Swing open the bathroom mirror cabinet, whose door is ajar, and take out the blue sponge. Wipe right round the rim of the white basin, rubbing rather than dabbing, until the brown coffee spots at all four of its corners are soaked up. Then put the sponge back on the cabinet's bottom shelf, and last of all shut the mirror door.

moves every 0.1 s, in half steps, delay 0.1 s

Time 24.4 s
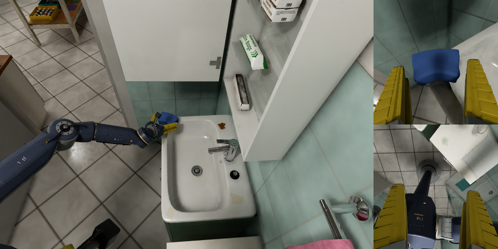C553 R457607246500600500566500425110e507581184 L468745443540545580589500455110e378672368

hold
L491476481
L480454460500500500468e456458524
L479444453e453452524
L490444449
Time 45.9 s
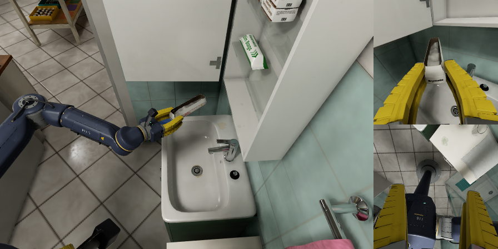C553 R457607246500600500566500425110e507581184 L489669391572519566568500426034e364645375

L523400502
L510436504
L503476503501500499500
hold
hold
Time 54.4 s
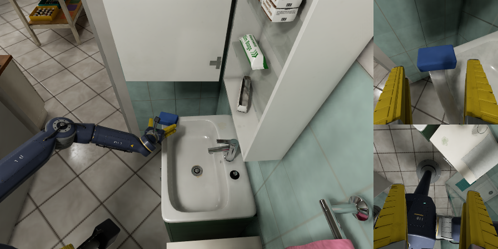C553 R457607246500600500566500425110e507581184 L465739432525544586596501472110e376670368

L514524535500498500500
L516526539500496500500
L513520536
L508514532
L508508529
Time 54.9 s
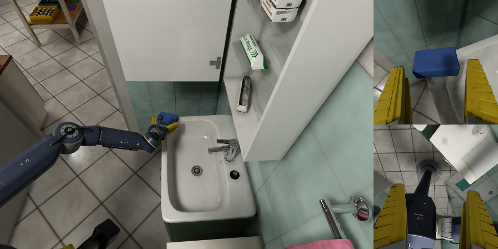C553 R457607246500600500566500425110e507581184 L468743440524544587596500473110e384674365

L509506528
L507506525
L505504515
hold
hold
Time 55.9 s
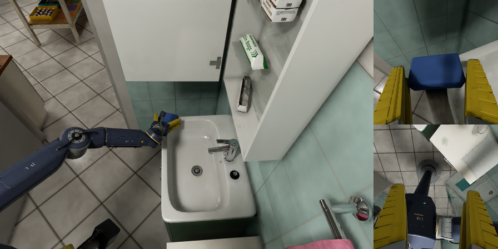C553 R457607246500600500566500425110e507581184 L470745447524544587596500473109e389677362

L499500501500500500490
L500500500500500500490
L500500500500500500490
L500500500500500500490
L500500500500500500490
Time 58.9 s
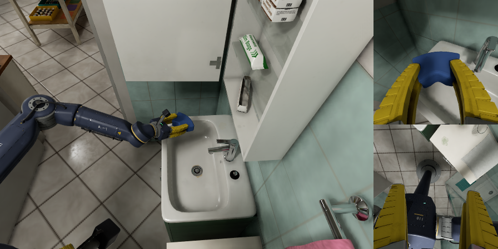C553 R457607247500600500566500425110e507581184 L491699403568545557564501423059e370644374

L545436419499534501500
L545436419497534500500
L547436418497532500500
L545436419500532500500
L544434418500534500500
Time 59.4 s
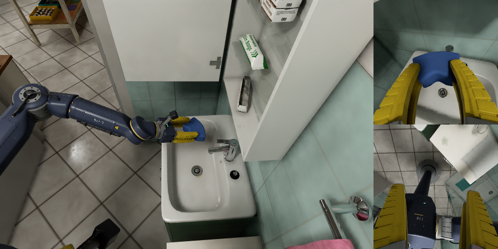C553 R457607246500600500566500425110e507581184 L504682382582546534538500408059e373630372

L544434421499532501500
L543430428499530501500
L539420441499526501500
L535410459499518501500
L539412479499510501500
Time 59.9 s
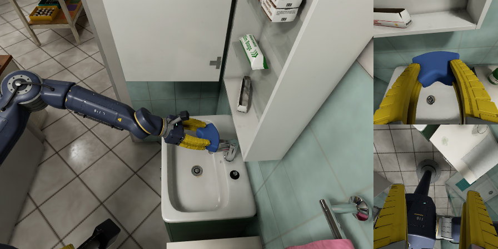C553 R457607246500600500566500425110e507581184 L515663362588547510511500401058e382609364

L544422494
L537444504500500500500
L526472502501498499500e532466456
L519496504e517504494
L517502505e514512500
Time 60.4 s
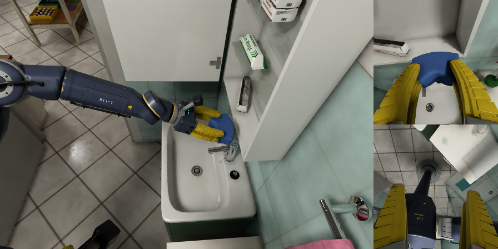C553 R457607246500600500566500425110e507581184 L525646359588547506507500400058e395583343

L521500501e517510497
L520500499e518510495
L519500504e515508495
L518500501e517508494
L518500501e517508494
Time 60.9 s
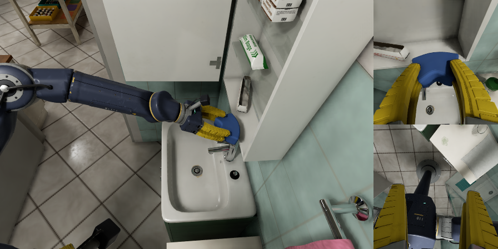C553 R457607247500600500566500425110e507581184 L530646360588547506507500400058e399585342

L528500502e527514489
L557502504e552530480
L581506504e573548472
L588512505e578560469
L574514506e568562474
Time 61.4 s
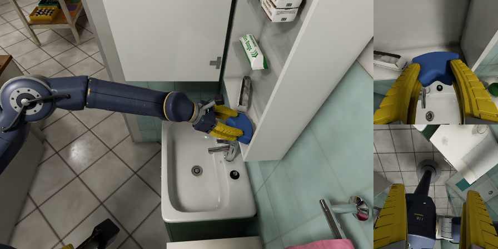C553 R457607246500600500566500425110e507581184 L542647361588547506507500400058e411592337

L547524503e543552489
L524526501e521538501
L509516503
hold
hold
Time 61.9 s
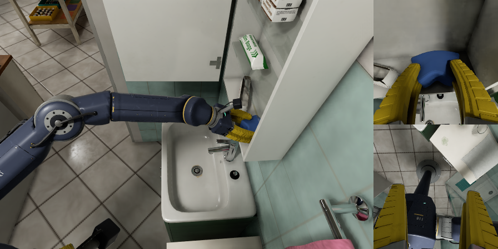C553 R457607247500600500566500425110e507581184 L554652362588547506507500400058e421603334

hold
L500500500500500500540
L500500500499500501540
L500500500499500501540
L500500500500500500540
L500500500500500500540
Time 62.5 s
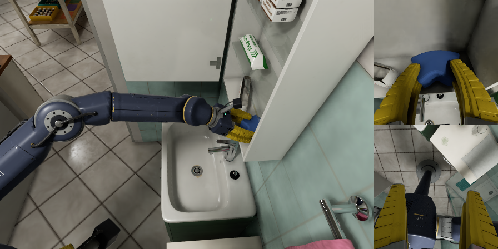C553 R457607246500600500566500425110e507581184 L553652362588547506507499400062e421603334

L500500500500500500540
L501500499500500500531
hold
L500500500
hold
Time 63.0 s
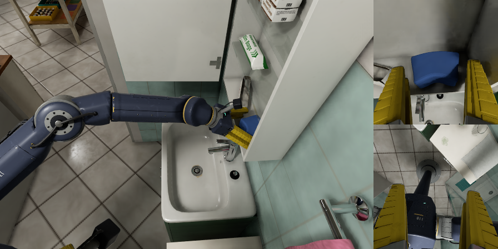C553 R457607246500600500566500425110e507581184 L554652362588547506507499400110e421603334

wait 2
L466490498
L430480495
L411472499
L417478502500500500500
L439486506499498501500
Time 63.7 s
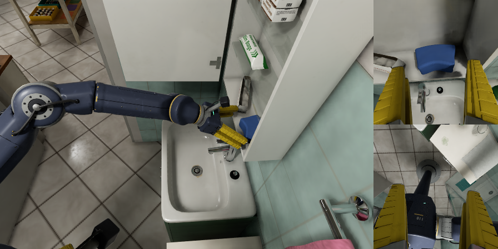C553 R457607246500600500566500425110e507581184 L542648361588547507508500400110e410593339

L458490510
L468494511500498503500
L468496511501498501500
L468492511500498500500
L468496511499498501500
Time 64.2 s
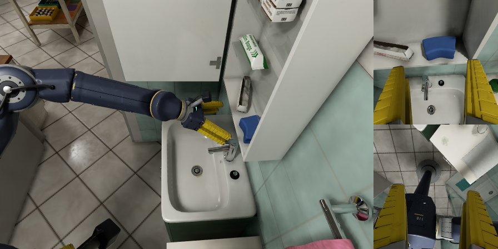C553 R457607246500600500566500425110e507581184 L529645363588547509510500400110e399586342

L471496511e472492512
L475494512500496500500e474496514
L476496511e476496511
L475496512500496500500e475494509
L472494512e472494512
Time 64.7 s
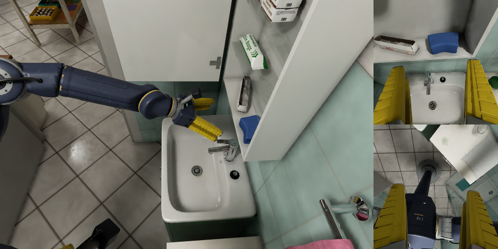C553 R457607246500600500566500425110e507581184 L522644366587547510512500401110e392583345

L472494512500496500500e473494511
L476496511e476496511
L476498511e476498511
L465496514500496500500e462502520
L447494522499494501500e436514539
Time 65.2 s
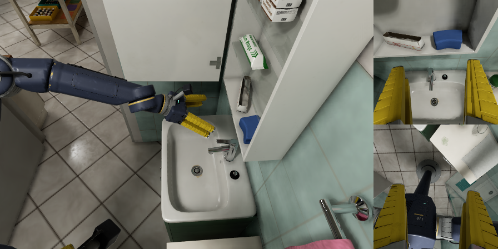C553 R457607246500600500566500425110e507581184 L516643369587547512514500401110e386582347

L432490529500492500500e417524551
L419488537500490500500e403532554
L412486538500490500500e397538552
L405486540501490501500e393544548
L402486543500490503500e393550542
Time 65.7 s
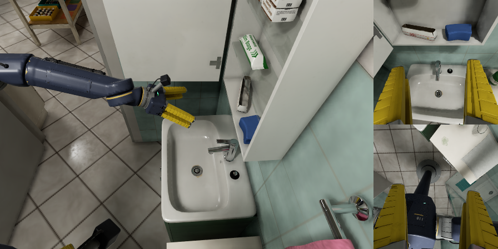C553 R457607246500600500566500425110e507581184 L497640377586548519522499402110e363589360

L404486544499490501500e396556535
L405488543499490501500e399560529
L402488543499490501500e404548517
L404486544499490501500e408544510
L405484543500490500500e412542503
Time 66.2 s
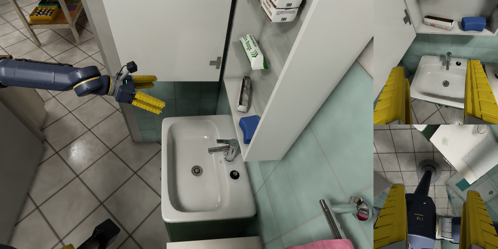C553 R457607247500600500566500425110e507581184 L471636389583549527532500405110e335603368

L405488543501490501500
L404486544500490503500
L402486543499490501500
L404484544499490501500
L405484546499490501500
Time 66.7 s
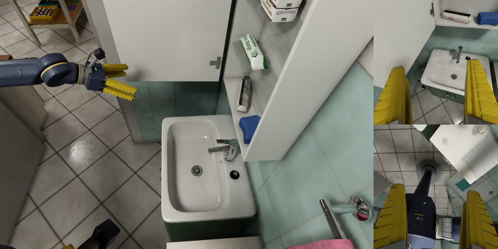C553 R457607246500600500566500425110e507581184 L444632401580549535540500408110e312613367

L420488557500492503500
L439492577
L467494595500502500500
L491498601500506500500
L521500588500506500500
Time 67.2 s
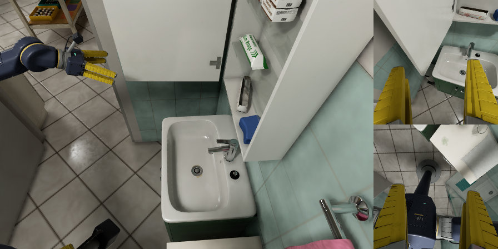C553 R457607246500600500566500425110e507581184 L426629419578550538544500410110e302620366

L549500568500504500500
L572500543
L584500521503500500500
L564500508
hold
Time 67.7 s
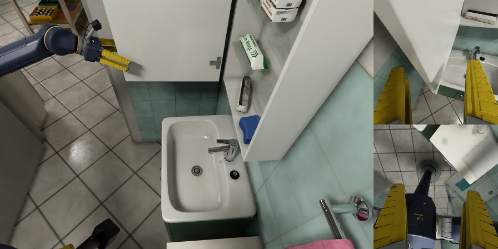C553 R457607246500600500566500425110e507581184 L439629435579550535540500408110e320616370

L503498500
hold
hold
hold
L501500455
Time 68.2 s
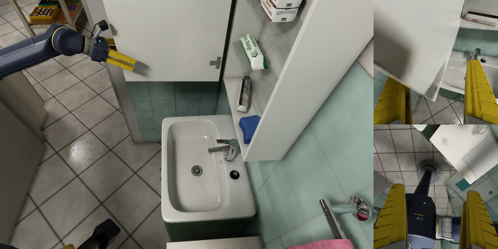C553 R457607246500600500566500425110e507581184 L442629435579550535541500409110e322615371

L504500408500502500500e463488487
L507498387e461486486
L512498388500504500500e471488490
L516502392e483490492
L517502390499506501500e493488493
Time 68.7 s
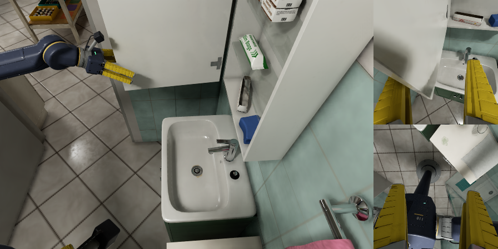C553 R457607246500600500566500425110e507581184 L444629414580549535540500408110e315613368

L525500392499506501500e504482496
L533500394499506501500e517478497
L539500397e528474499
L545500399500506500500e540470499
L552500403500506500500e551466498
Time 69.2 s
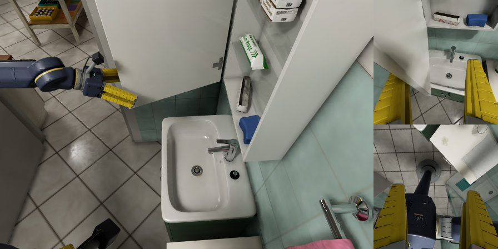C553 R457607246500600500566500425110e507581184 L451629385581550531536500407110e317608367

L558502406500506500500e562464498
L563502409e572462496
L569500414500506500500e580462493
L574500418e586464490
L578500425500504500500e592468487
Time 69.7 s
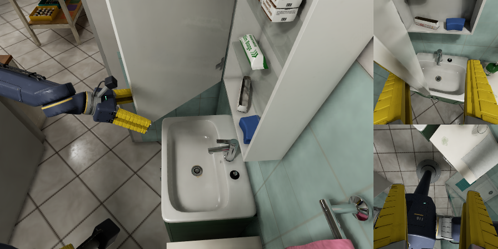C553 R457607246500600500566500425110e507581184 L467629360582550528532500405110e335598366

L582500429499506499500e597472484
L587500436e598476480
L591500440500506500500e601482477
L594500446e601488474
L597498454500504500500e599492470
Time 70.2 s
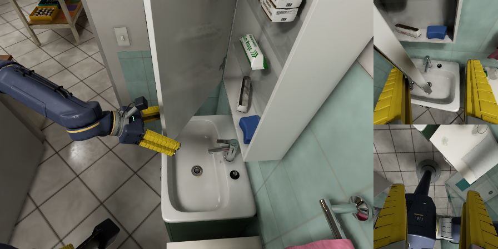C553 R457607246500600500566500425110e507581184 L490629342583550524528500404110e361590361

L600500460500506500500e596498467
L602500467e595504466
L604500474500506497500e591510464
L597498481500508497500
L585498489501510499500
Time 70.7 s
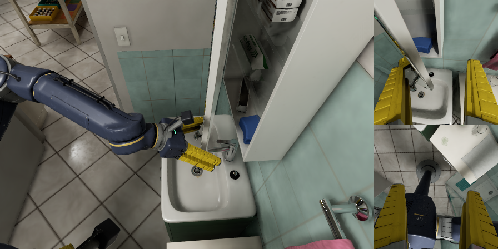C553 R457607246500600500566500425110e507581184 L517629332584550521524500403110e388590352

L568500495501512499500
L555498499500516497500
L547498503500518497500
L544498503501516499500
L528498502501510499500
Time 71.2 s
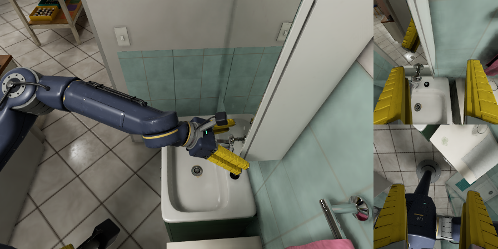C553 R457607247500600500566500425110e507581184 L535629330586550510512500401110e401596347

hold
hold
L500500500
hold
hold
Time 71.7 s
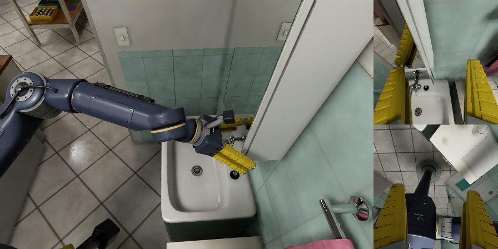C553 R457607246500600500566500425110e507581184 L539629330587550507507500400110e404598347

L453500497
L409500495499500501500
L388498494e407474541
L392500492e408478537
L394502491e408484534
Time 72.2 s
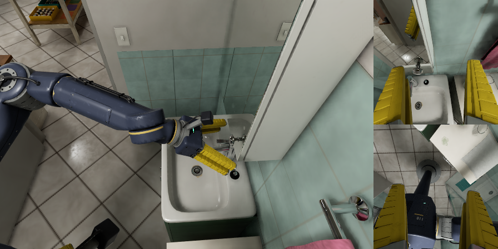C553 R457607247500600500566500425110e507581184 L523629329587550507508500400110e391594353

L396500494e415490530
L435500497e445494517
L477502498
hold
hold
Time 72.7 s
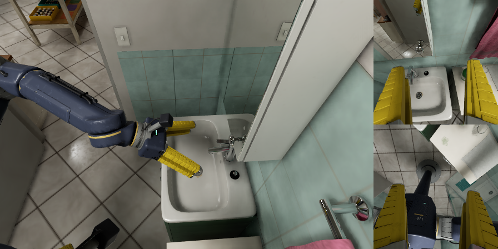C553 R457607246500600500566500425110e507581184 L504629327587550506507500400110e374592359

hold
hold
hold
hold
hold
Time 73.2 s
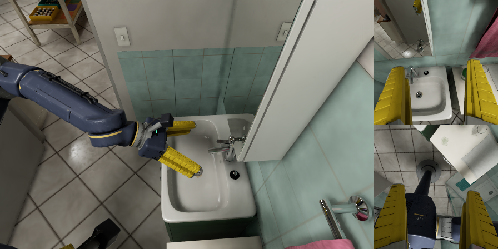C553 R457607246500600500566500425110e507581184 L504629327586550506507500400110e374592359

hold
hold
hold
hold
hold
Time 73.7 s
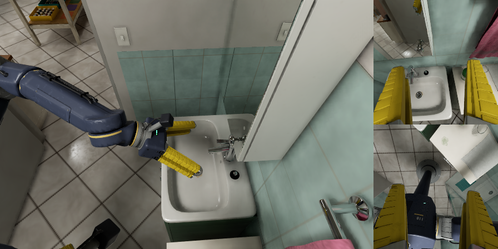C553 R457607246500600500566500425110e507581184 L504629327586550506507500400110e374592359

done
